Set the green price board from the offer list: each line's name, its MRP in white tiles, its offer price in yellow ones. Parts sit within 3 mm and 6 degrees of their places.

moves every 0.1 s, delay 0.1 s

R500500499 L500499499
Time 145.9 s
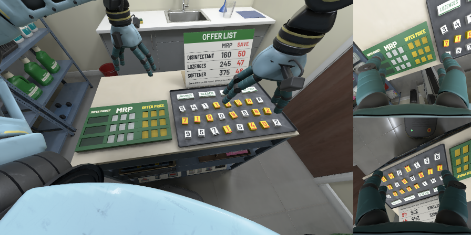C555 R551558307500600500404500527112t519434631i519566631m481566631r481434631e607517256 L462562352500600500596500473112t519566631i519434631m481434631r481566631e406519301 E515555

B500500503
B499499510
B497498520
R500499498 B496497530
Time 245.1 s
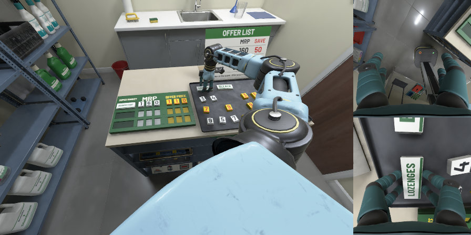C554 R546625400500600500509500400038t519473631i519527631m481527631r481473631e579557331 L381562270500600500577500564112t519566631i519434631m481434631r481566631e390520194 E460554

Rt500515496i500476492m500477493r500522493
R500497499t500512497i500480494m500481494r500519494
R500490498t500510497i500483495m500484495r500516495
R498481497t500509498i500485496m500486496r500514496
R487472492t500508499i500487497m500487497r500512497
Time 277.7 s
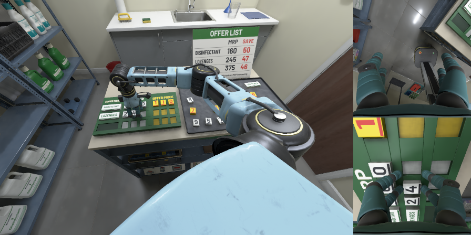C554 R449622347500600500511500401038t519473631i519527631m481526631r481474631e526566338 L381562269500600500577500564112t519566631i519434631m481434631r481566631e390519194 E460554

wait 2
Rt500496500i500505500m500501499r500499500
Rm500502499r500498500
Ri500504500m500503499r500497500
Rm500503500r500497500
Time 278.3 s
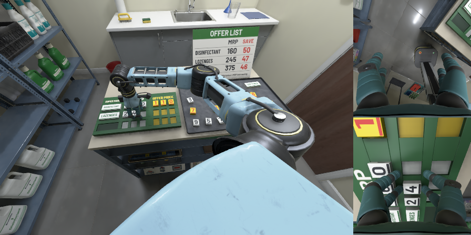C554 R449622347500600500511500401045t519470631i519530631m481528630r481472631e526566338 L381562269500600500577500564112t519566631i519434631m481434631r481566631e391520194 E460554

Rr500497500
R501498500m500502501
R501495500
R501490500
R504485499
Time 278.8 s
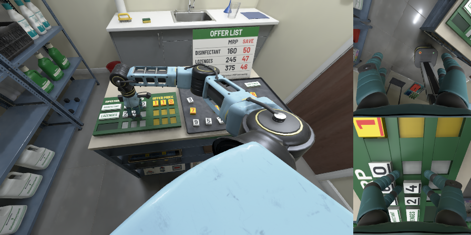C554 R449621347500600500511500401046t519469631i519531631m481531631r481469631e526565338 L381562269500600500577500564112t519566631i519434631m481434631r481566631e391519194 E460554

R508482499
R519482499
R533484498500501500500
R548487498
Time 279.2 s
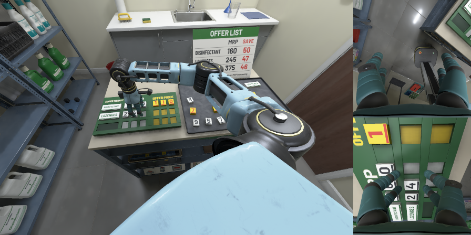C554 R455615347499600500511501401046t519469631i519531631m481531631r481469631e532563340 L381562269500600500577500564112t519566631i519434631m481434631r481566631e391520194 E460554

R558492497499502499500
R564496497499502499500
R566499497499502499500
R566500497500503499500
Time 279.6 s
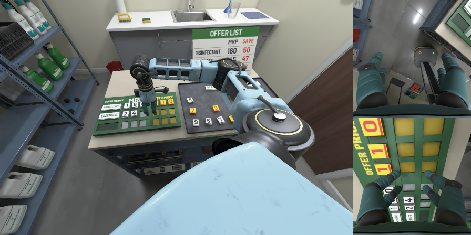C554 R475613345499600500509500400046t519469631i519531631m481531631r481469631e552562340 L381562269500600500577500564112t519566631i519434631m481434631r481566631e390520194 E460554

R566500497500503499500
R566500497499503499500
R566500497499503499500
R566500497499503499500
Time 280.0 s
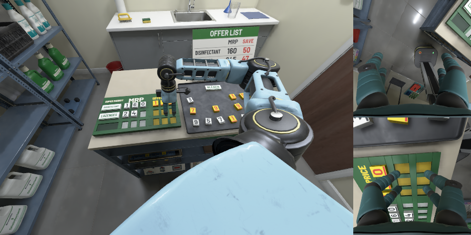C554 R495613345499600500505501400046t519469631i519531631m481531631r481469631e569559336 L381562269500600500577500564112t519566631i519434631m481434631r481566631e390520194 E460554

R566500496499504499500
R565500496499504499500
R565500496500504499500
R566500497500504499500
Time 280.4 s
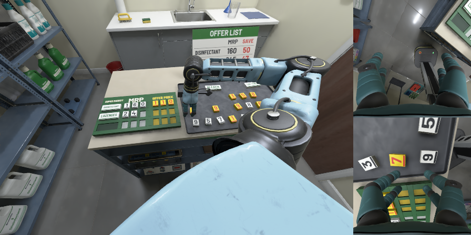C554 R518613344499600500501500400046t519469631i519531631m481531631r481469631e589551324 L381562270500600500577500564112t519566631i519434631m481434631r481566631e390520194 E460554

R566500497500504499500
R565499497499504500500e530475446
R564499496499503500500e524479446
R565499496500503500500e518482446
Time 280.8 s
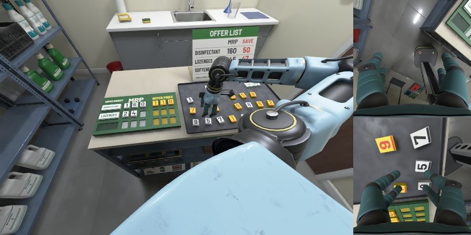C554 R543613343499600500496500400046t519469631i519531631m481531631r481469631e605539300 L380562270500600500577500564112t519566631i519434631m481434631r481566631e390520195 E460554

R565500496500503499500
R565499497500504499500
R564499497
R564500497500503499500e503492462
